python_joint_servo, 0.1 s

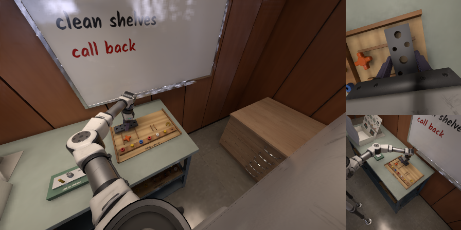R joints -24 85 95 63 107 97 -130, 878 -7 35, -1 34 -94, 100 1 -1, 58. Torso joints 688. Base. Camera 243 -40 636, 65 -35 -68, -48 -88 0
arm.servo_j([-0.424, 1.492, 1.659, 1.105, 1.866, 1.689, -2.270])
arm.gripper.move(0.058)
torso.move(0.688)
base.move(0.000, 0.000, 0.000)

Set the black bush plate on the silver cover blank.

arm.servo_j([-0.425, 1.498, 1.656, 1.109, 1.863, 1.694, -2.271])
arm.gripper.move(0.048)
